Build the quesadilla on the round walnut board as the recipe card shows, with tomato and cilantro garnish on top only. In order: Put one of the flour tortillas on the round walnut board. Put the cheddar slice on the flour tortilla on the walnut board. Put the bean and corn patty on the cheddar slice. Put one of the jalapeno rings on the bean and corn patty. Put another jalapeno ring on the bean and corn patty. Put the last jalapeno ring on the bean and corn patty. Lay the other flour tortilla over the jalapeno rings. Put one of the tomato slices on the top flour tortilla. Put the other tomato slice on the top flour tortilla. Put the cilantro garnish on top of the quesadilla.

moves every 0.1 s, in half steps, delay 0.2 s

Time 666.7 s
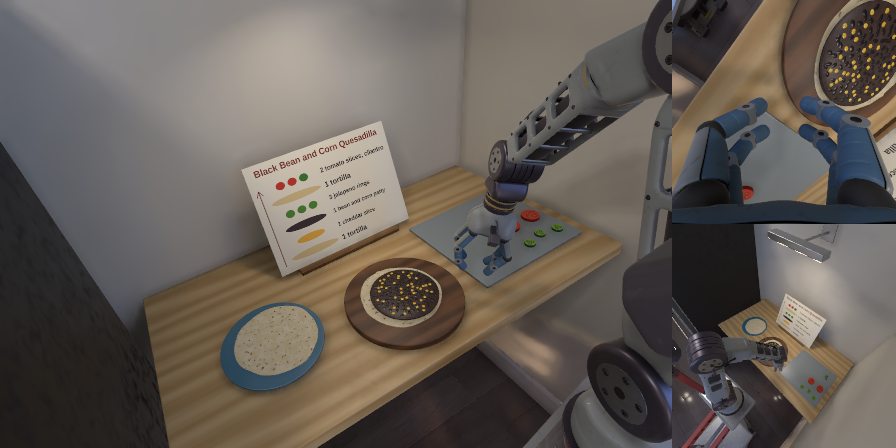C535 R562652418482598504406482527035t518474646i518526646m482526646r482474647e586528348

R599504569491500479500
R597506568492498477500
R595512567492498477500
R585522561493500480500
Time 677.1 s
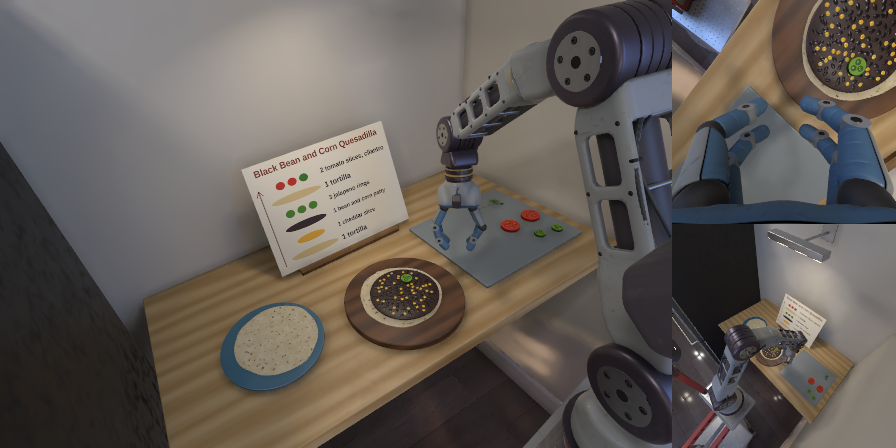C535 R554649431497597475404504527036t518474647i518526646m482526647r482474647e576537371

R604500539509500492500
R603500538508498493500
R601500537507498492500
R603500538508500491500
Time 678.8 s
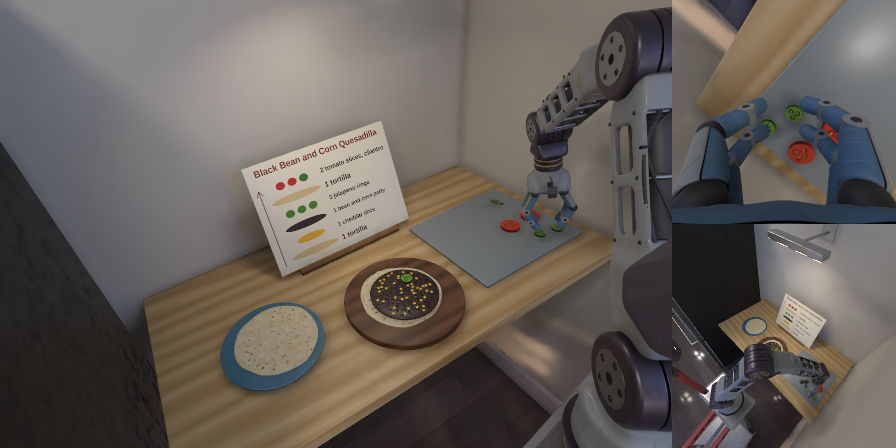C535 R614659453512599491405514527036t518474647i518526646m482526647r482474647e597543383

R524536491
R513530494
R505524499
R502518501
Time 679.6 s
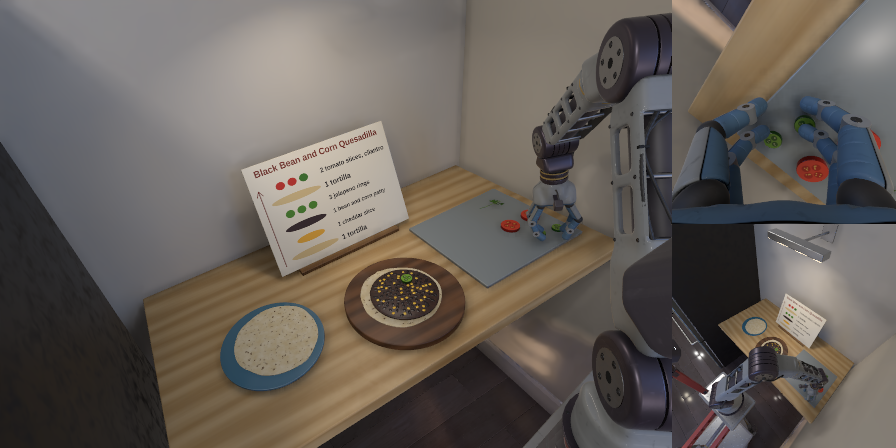C535 R618667452511599491405513527036t518474647i518526646m482525646r482474647e599545386

R459502463
R450502455
R440502447m500503501
R436500442
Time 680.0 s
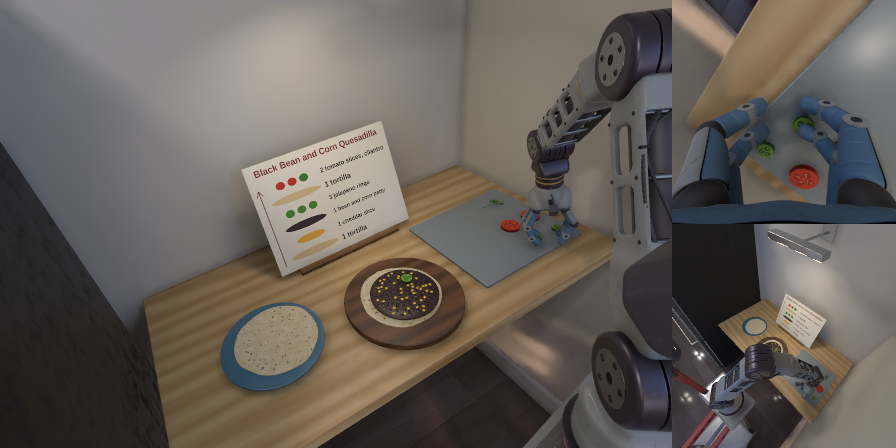C535 R610667446512599492405513527036t518474647i518526646m482524646r482474647e596542382

R429500438m500504501
R427502435
R425502434m500504501
R427500435
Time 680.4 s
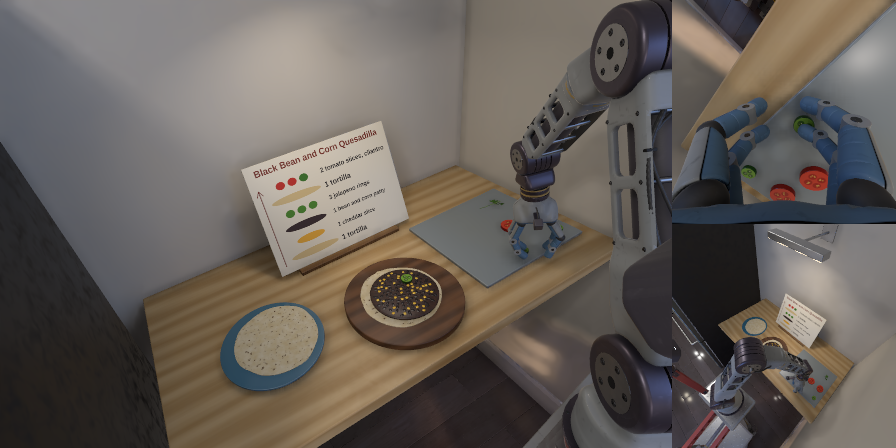C535 R598667435512599492405514527036t518474647i518526646m482525646r482474647e591539376

R429500436
R433502440m500504501
R439502446
R445502452
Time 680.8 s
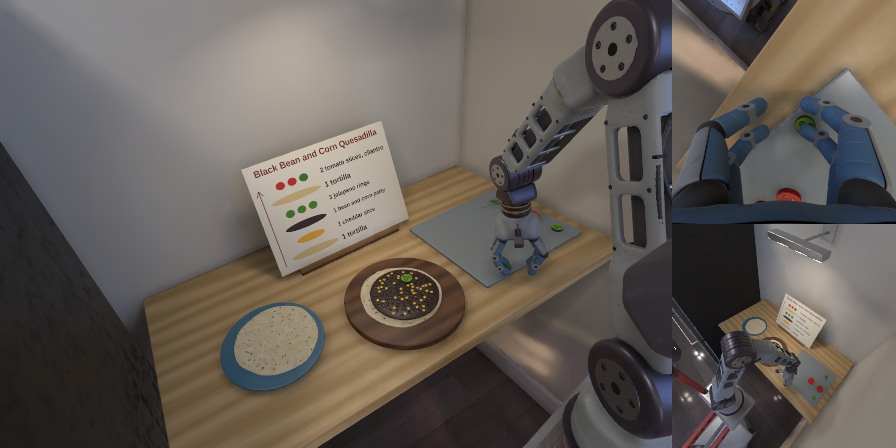C535 R584667422512599492405514527036t518474647i518526646m482526646r482474647e585535367

R454500460m500503501
R465502468
R480502482
R493500496
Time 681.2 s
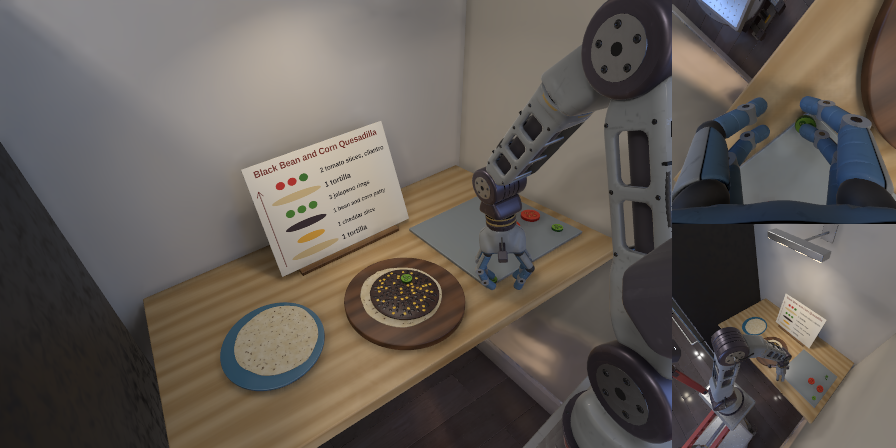C535 R573667413512599492405514527036t518474647i518526646m482527647r482474647e581532361

R501492503494502503500
R497486505488502509500
R478488510481502517500m500501500
R460500514475502523500m500498500
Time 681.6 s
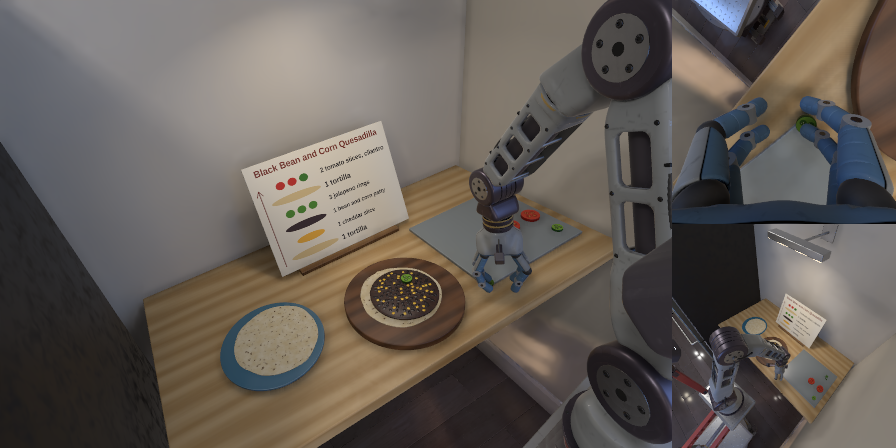C535 R571666412510599489405513528036t518474647i518526646m482528647r482474647e580532360

R467520513472502525500m500498499
R488532509473502523500
R501524505482502515500
R502510501
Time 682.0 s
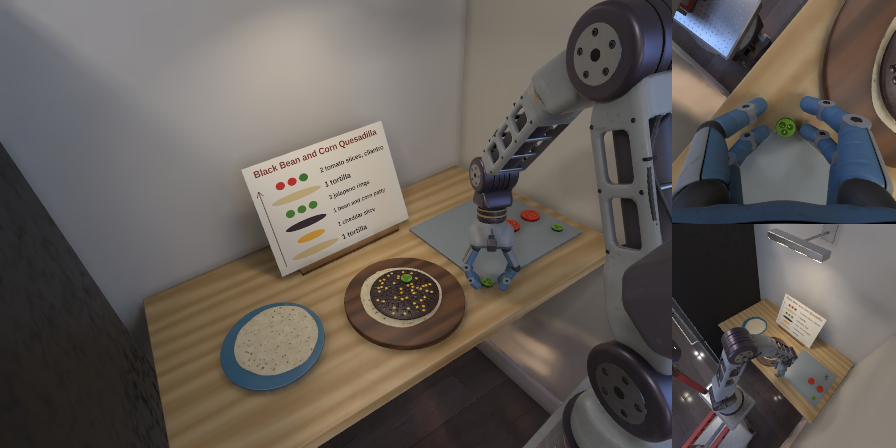C535 R565667413495596472404503527036t518474647i518526646m482527647r482474647e581535368

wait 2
Rt500502500i500499500m500499500r500502500
Rt500505500i500496500m500496500r500505500
hold
Rt500504500i500496500m500496500r500505500
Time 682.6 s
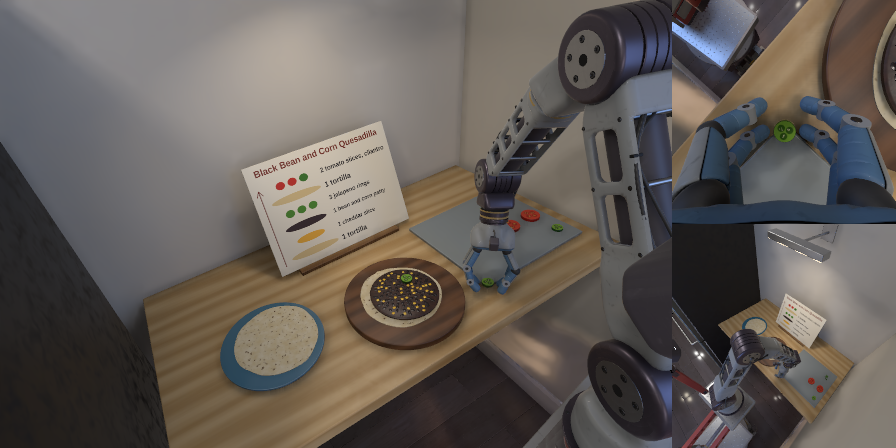C535 R565669414490594467404500528034t518475647i518525646m482526646r482475647e581538375

Rt500501500i500499500m500499500r500501500
Rt500502499i500497499m500497499r500504499
Rt500501500i500499500m500499500r500501500
Rt500501500i500499500m500499500r500502500
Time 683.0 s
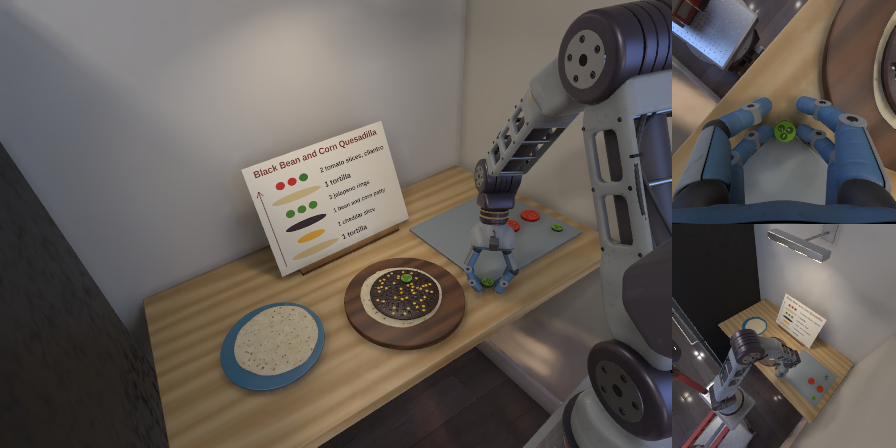C535 R565669414490594467404500528026t518480647i518522646m482522646r482479647e581538375

Rt500501500i500498500m500497500r500503499
Rt500502500
Rt500499500i500499500m500498500r500501500
Rm500498500r500500501
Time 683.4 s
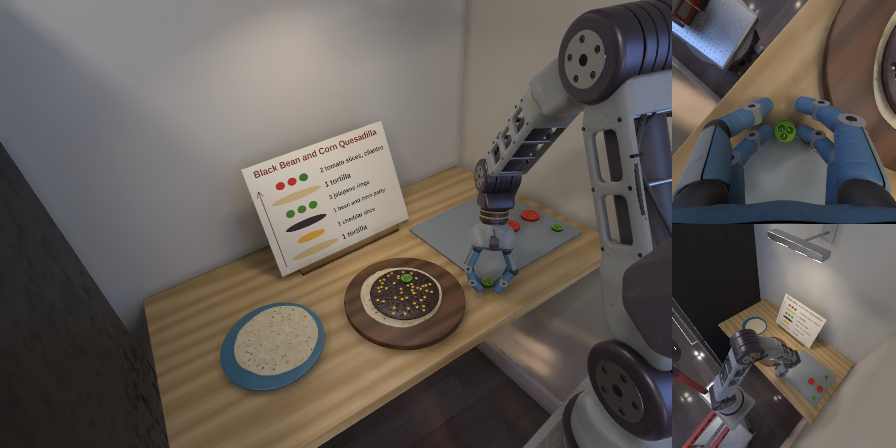C535 R565669414490594467404500528022t518481646i518519646m482522646r482480646e581538375

Rm500497500
R500494500
R500488500r500501499
R500480500m500497500
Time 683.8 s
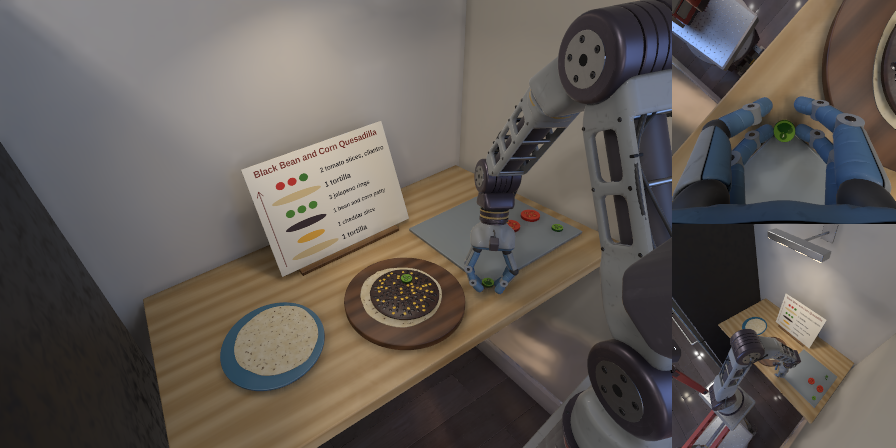C535 R565669414490594467404500528023t518480646i518519646m482521647r482479647e581538374

R500472500r500502499
R500460500
R500456500m500498499
R500470500
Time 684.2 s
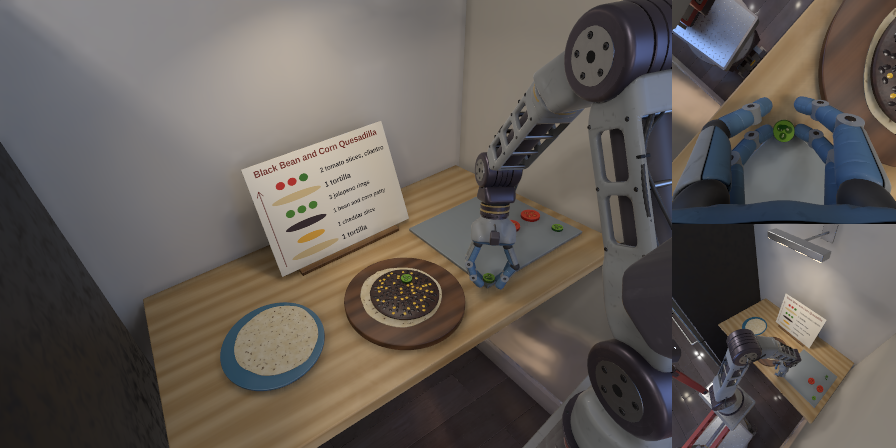C535 R565665414490594468404500528023t518480646i518519646m482520647r482479647e582537372

R500488500m500498499r500503499
hold
Rm500498499
Rr500503499
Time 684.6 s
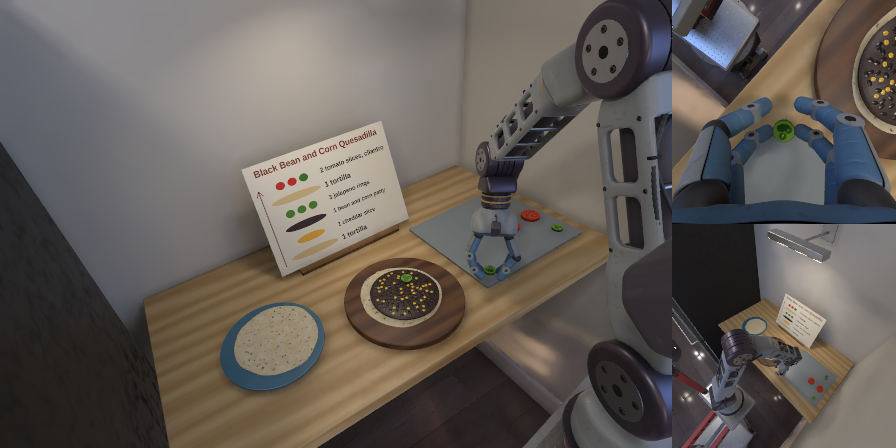C535 R565659414490594467404500528023t518480646i518519646m482520647r482479647e583535368

R480496498
R446488494r500503499
R414484489
R400486486r500503499
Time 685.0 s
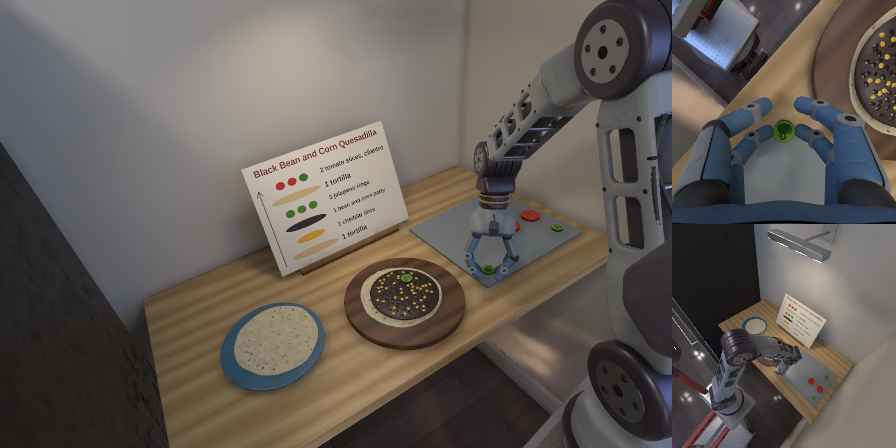C535 R561658413490594467404500528023t518480646i518519646m482520647r482480646e581535367

R393492485
R389496484
R386498485r500503500
R385500482
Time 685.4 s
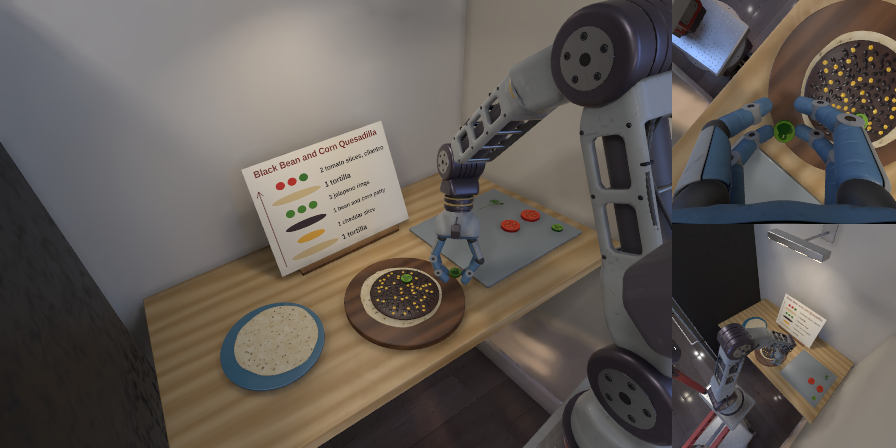C535 R539656411491594468404500528023t518480646i518519646m482520647r482480646e573536366

R387500483m500497499
R389502484
R404510486
R430526490r500504499
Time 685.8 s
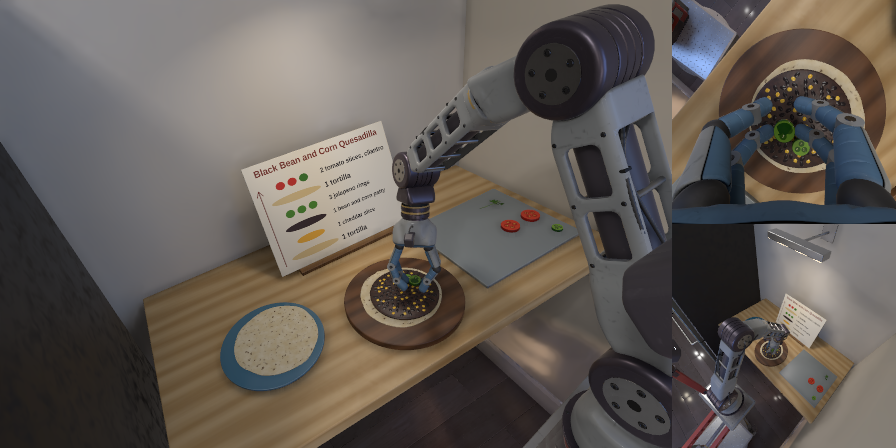C535 R516656407491594467404500528023t518480646i518519646m482520646r482480647e562538367

R459532495
R482530499
R496518500
hold
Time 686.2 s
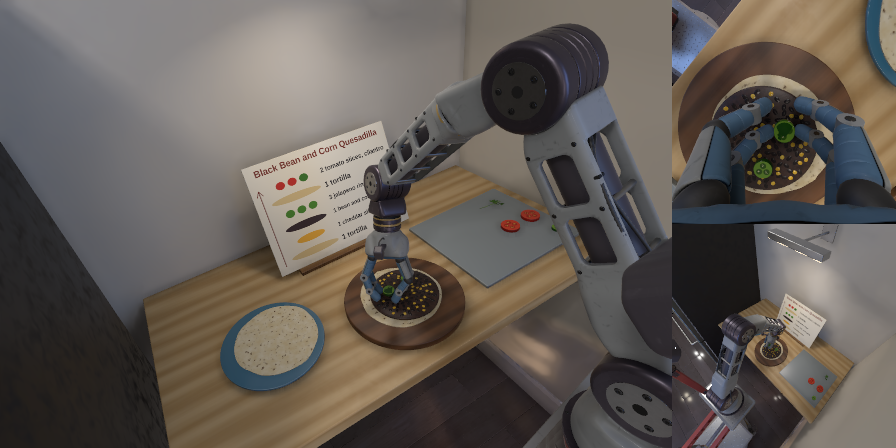C535 R506662406491594467404500528023t518480646i518519646m482520646r482480647e555542370

Rr500503499
Rm500497500
R500502500
hold
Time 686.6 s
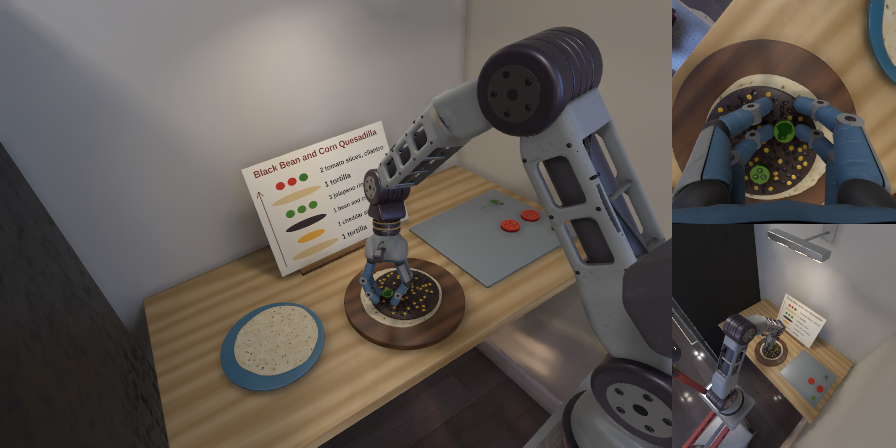C535 R506663406490594467404500528023t518480646i518519646m482520646r482480647e555542370

hold
R500502500
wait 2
Rt500496500i500505500m500502499r500498499
Rt500494500i500507500m500505499r500495499
Rm500506499r500494499
Rm500506500r500494500
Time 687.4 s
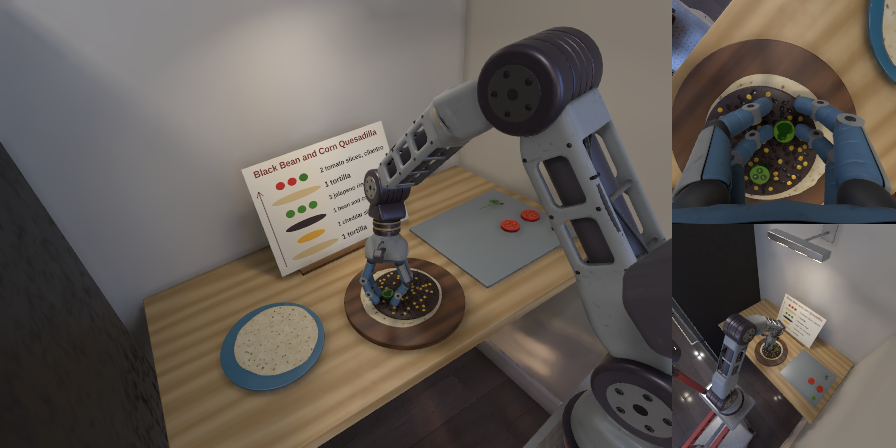C535 R506663406490594468404500528028t518478646i518521646m482520646r482479646e555542370

Ri500501501r500495501
Rm500502501r500496501
Rm500500501
hold
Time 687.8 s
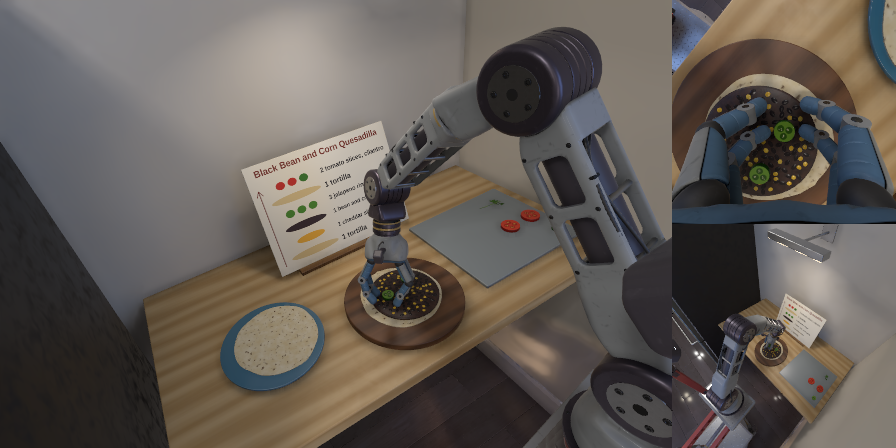C535 R506663406490594467404500528036t518474646i518526647m482526646r482475646e555543370

Rr500496501
hold
R500490500r500496501
R500474500r500496502
R505452503r500499501
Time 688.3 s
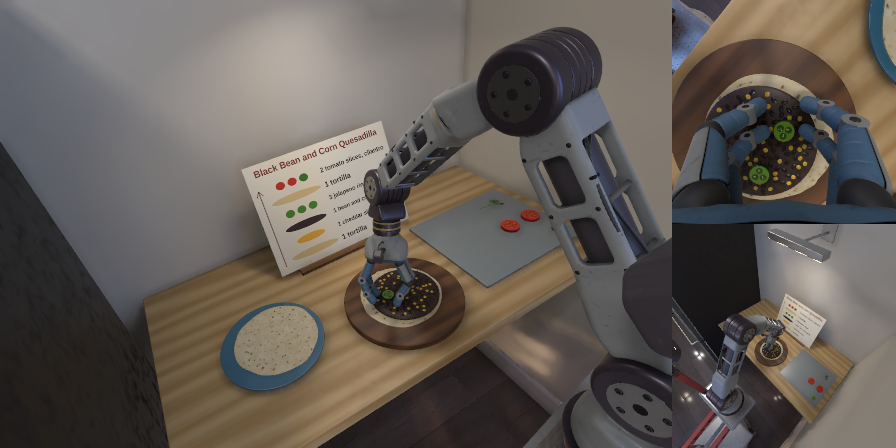C535 R506663406490594467404500528036t518474646i518526647m482526647r482474646e555542370

R517434507r500502500
R542438520
R573462533501502498500
R595488543500508496500
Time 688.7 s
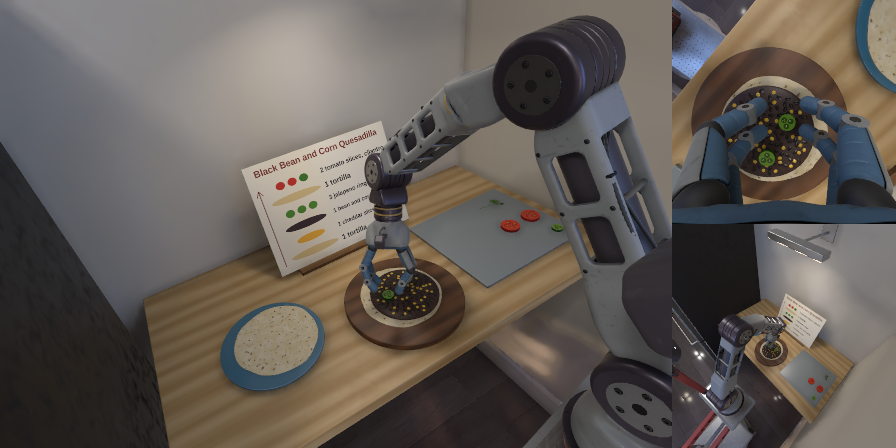C535 R508652407490594468404500528036t518474646i518526647m482526647r482472647e559540367

R603496546502512492500r500501500
R603500546505514491500
R604500544505514491500
R603500546505516491500
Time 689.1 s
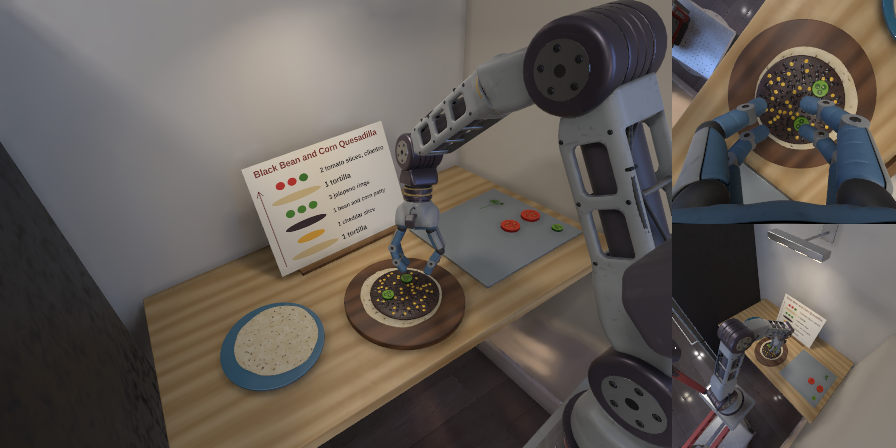C535 R530649417491595470406503535036t518474646i518526647m482526647r482474647e569536366

R603500546505516491500
R603500546505514491500
R603500546505514491500
R603500546505514491500
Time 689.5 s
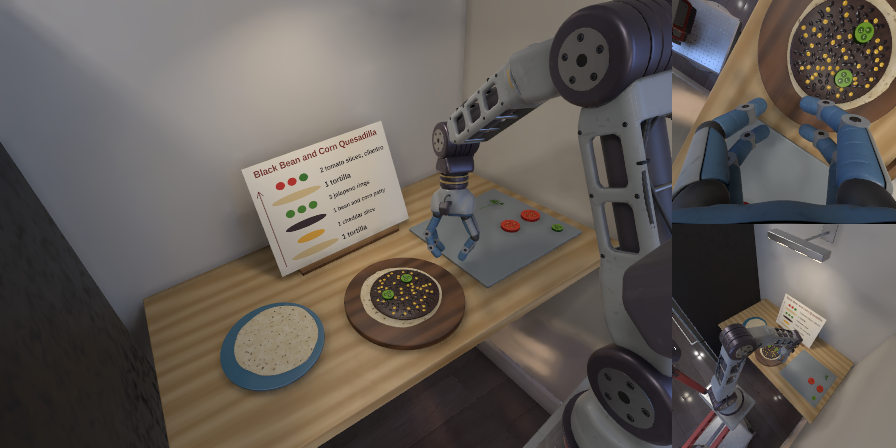C535 R551649426493596474411506545036t518474646i518526647m482526647r482474647e577536368

R603500546507516492500
R603500546505516491500
R603500546506514490500
R603502546505514491500
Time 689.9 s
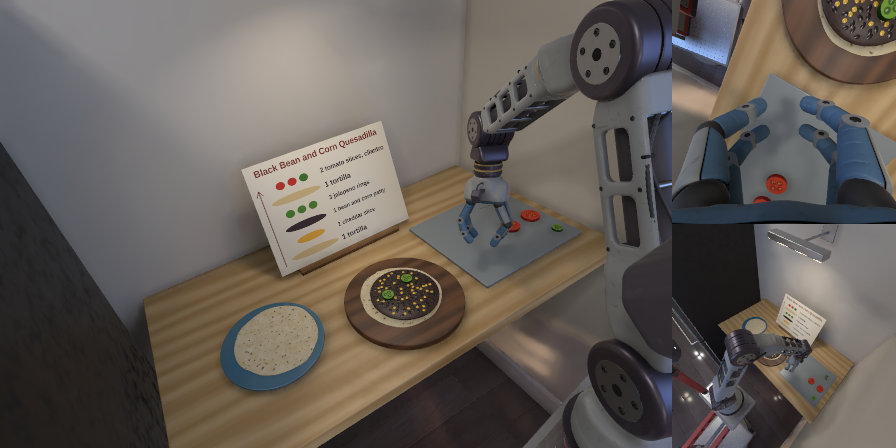C535 R572649435495597478417509555036t518474646i518526647m482526647r482474647e584536371

R603500546505514491500
R603500546505516491500
R601500545505516491500
R603506546505516491500
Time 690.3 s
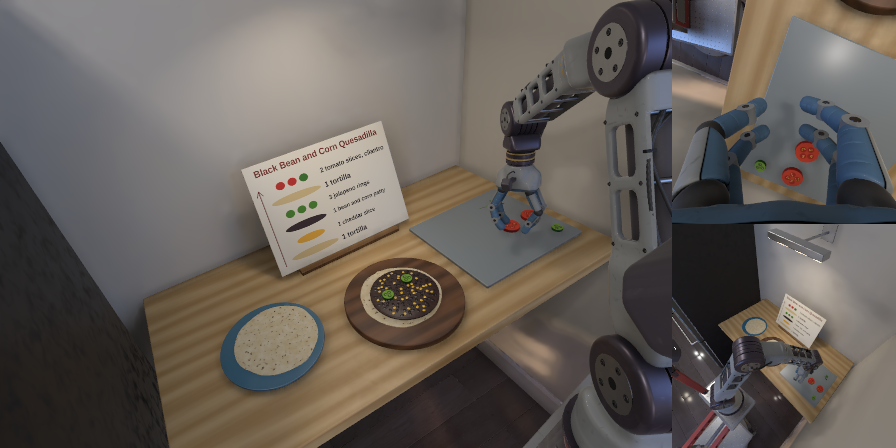C535 R591649443499598480423511562036t518474646i518526647m482526647r482474647e590538375

R600516546505514491500
R590528540505514491500
R573538533505512491500
R554540522504510493500
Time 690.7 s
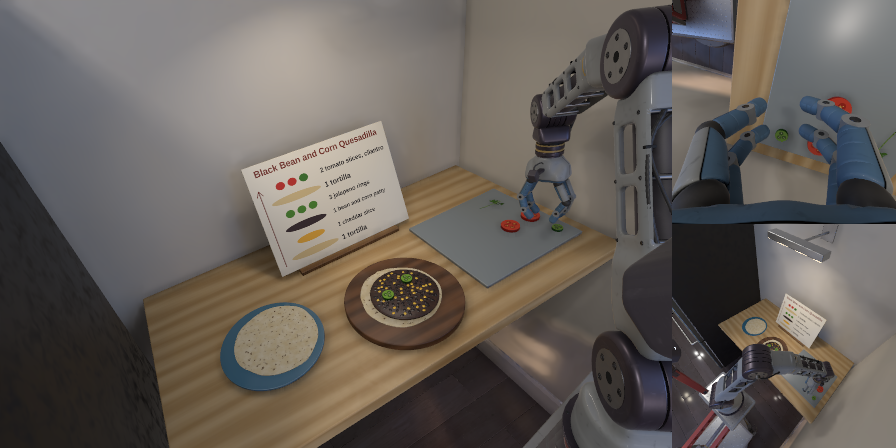C535 R612651452502599484431513571036t518474646i518526647m482526647r482474647e598542381

R537532517505506496500
R521520508502504497500
R509508505
hold
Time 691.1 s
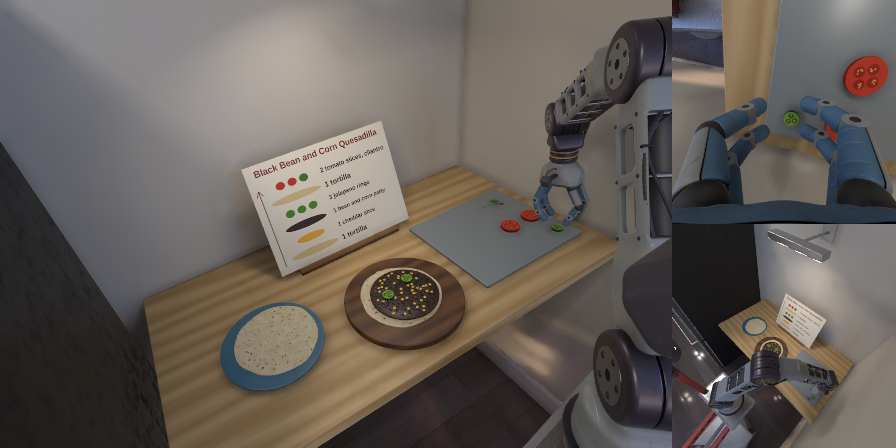C535 R622659457505599486436514576036t518474646i518526647m482526647r482474647e603547388

hold
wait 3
R500498500
hold
hold
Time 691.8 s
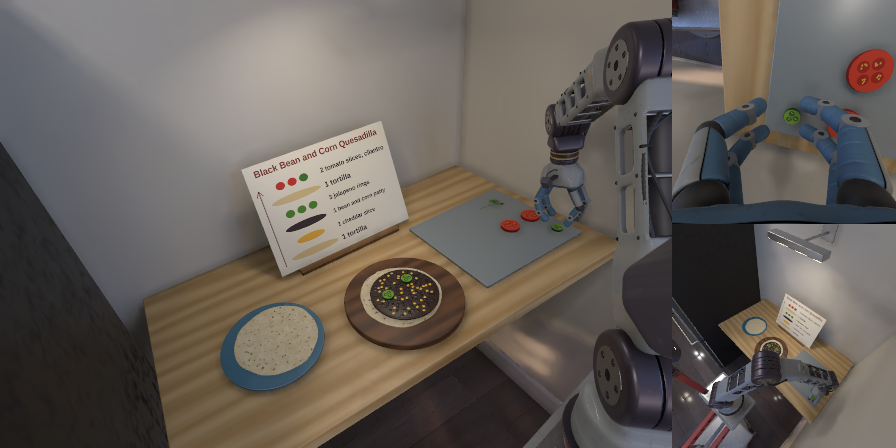C535 R623659457505599486436514576036t518474646i518526647m482526647r482474647e603547388

hold
R512516491
R522530482
R522534482
R512528491
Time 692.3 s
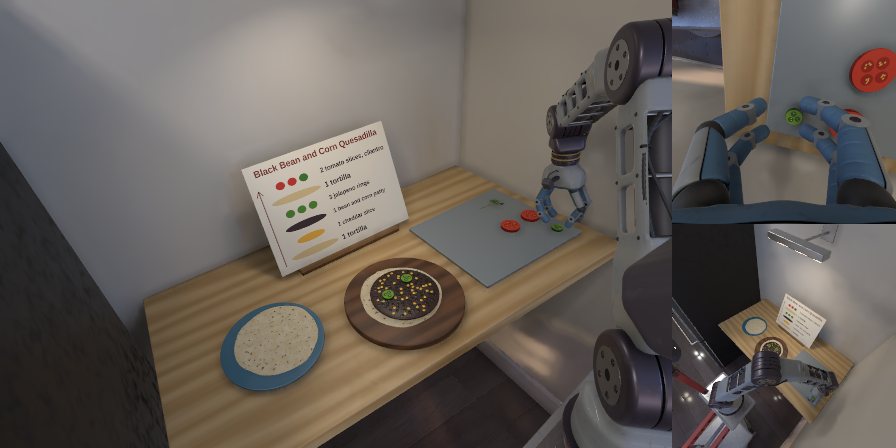C535 R625662455505599486436514576036t518474646i518526647m482526647r482474647e604547388

R506524497
R502520497
hold
R498504499
